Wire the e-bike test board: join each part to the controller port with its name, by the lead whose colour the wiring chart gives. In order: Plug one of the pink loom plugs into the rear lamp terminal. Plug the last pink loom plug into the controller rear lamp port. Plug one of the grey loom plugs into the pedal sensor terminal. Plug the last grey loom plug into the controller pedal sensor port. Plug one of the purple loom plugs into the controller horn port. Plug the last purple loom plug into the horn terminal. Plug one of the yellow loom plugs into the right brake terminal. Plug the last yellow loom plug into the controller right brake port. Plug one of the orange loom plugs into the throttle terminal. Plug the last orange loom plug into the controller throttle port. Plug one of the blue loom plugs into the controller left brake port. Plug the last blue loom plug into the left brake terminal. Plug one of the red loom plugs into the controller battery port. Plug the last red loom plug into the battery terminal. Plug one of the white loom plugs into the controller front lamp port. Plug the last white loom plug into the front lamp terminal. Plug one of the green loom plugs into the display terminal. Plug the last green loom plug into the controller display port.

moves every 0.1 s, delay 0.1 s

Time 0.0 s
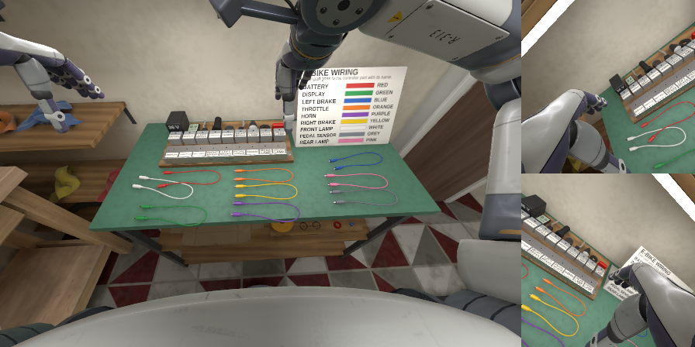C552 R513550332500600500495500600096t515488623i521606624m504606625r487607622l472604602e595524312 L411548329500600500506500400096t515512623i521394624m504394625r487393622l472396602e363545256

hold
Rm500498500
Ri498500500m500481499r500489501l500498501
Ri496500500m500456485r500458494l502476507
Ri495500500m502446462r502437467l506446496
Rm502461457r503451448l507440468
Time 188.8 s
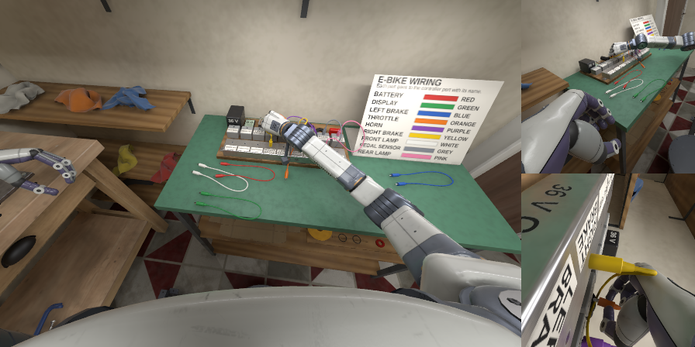C552 R514615408514546588405481525001t515535606i518556609m507545562r490543555l477542550e585604301 L377589311550584478440515421024t515472624i521434625m504434625r488433622l473431609e360550227

R500504500
hold
Rt501510494i502489493m500500501
R500502500t502512493i503487492
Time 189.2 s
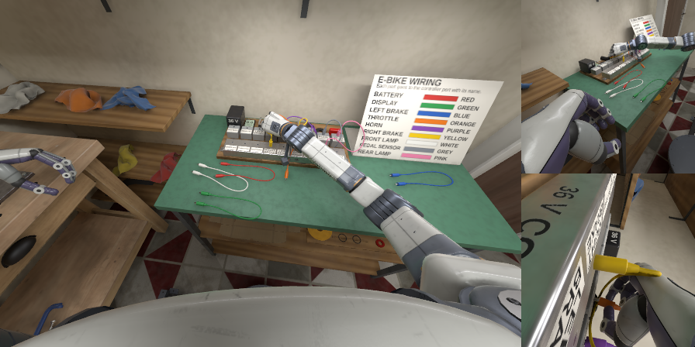C552 R513616409514546588405481524001t514535606i518556609m507545562r490543555l477542550e585605301 L377589311550584478440515422024t515472624i521434625m504434625r488433622l473431609e360550228

Rt502514492i503485491
Rt503516491i504483489
Rt503518489i504482487
Rt503519488i504480486
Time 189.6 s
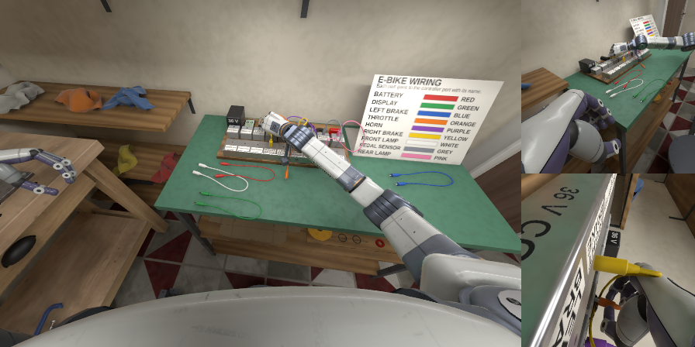C552 R513616408514546588405481524001t514535606i518556609m507545563r490543555l477542550e585605301 L377589311550584478440515422024t515472624i521434625m504434625r488433622l473431609e360550228

hold
R500503500t504520487i504480485
R500506499
R499508498
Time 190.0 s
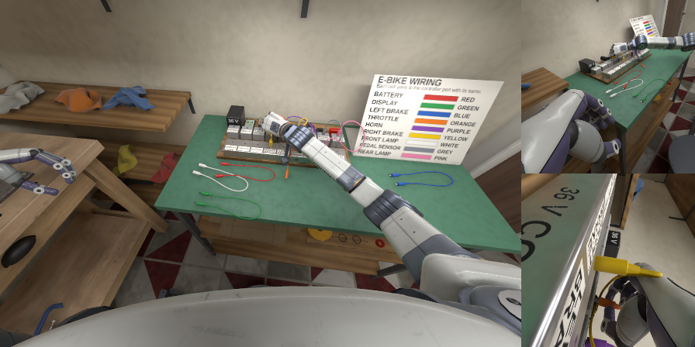C552 R513616408514546588405481524000t514536606i519556609m507545563r490543555l477542550e585605301 L377589311550584478440515422024t515472624i521434625m504434625r488433622l473431609e360550228

R498509498
R498510498
R499510498
R500510498
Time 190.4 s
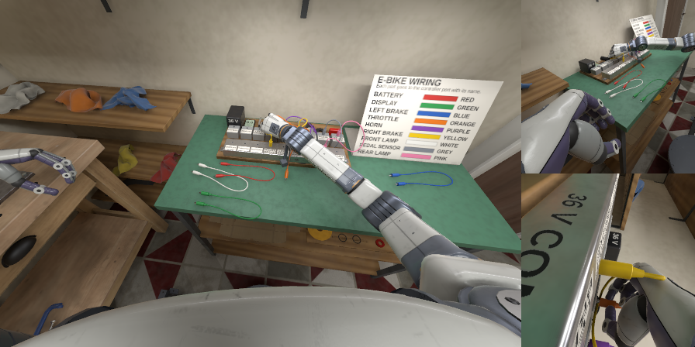C552 R513617408514545588405481524000t512536605i519557609m507545563r490543555l477542550e584606300 L377589311550584478440515422024t515472624i521434625m504434625r488433622l473431609e360550228

R501511498
R501512499
R501512499
R501512499
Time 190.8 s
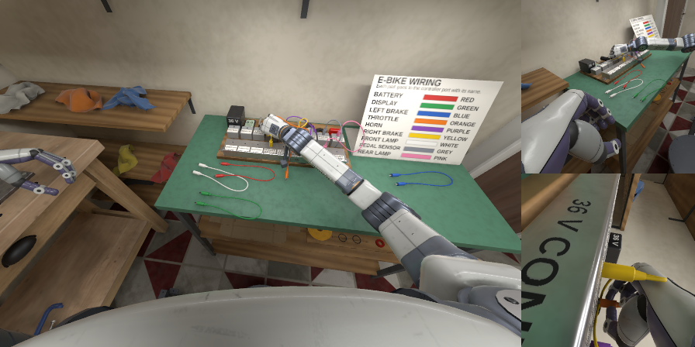C552 R513617408513545588405481524000t511536605i519557609m507545563r490543555l477542550e584607300 L377589311550584478440515422024t515472624i521434625m504434625r488433622l473431609e360550228

R501513499
Rt508518489
R502512500
hold
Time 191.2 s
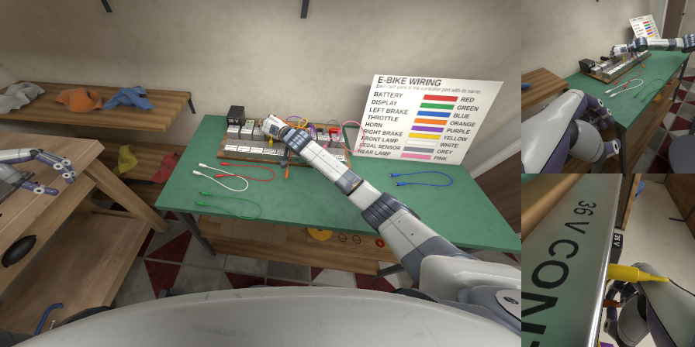C552 R513618408513545588405481524000t510537605i519557609m507545563r490543555l477542550e584607300 L377589311550584478440515422024t515472624i521434625m504434625r488433622l473431609e360550228

R501511499
R501512500
hold
hold
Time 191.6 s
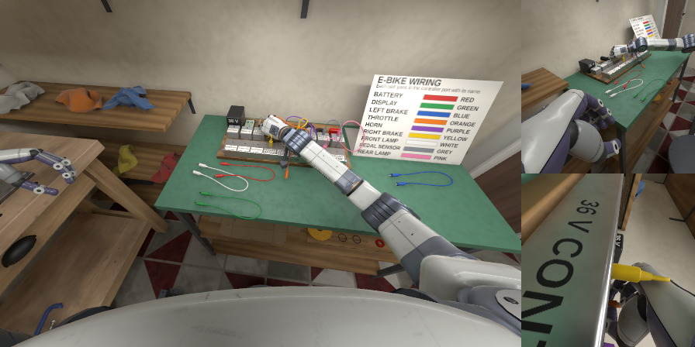C552 R513619408513545588405480524000t510537605i519557609m507545563r490543555l477542550e584607300 L377589311550584478440515422024t515472624i521434625m504434625r488433622l473431609e360550228

hold
R501509499
R501507499
R501504499
R501502499
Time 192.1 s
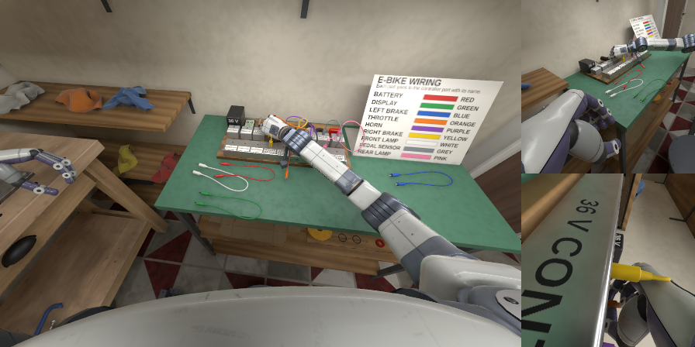C552 R513619408513546588405481524000t511536605i519557609m507545563r490543555l477542550e584607300 L377589311550584478440515422024t515472624i521434625m504434625r488433622l473431609e360550228

R501500499
R501498499
hold
hold
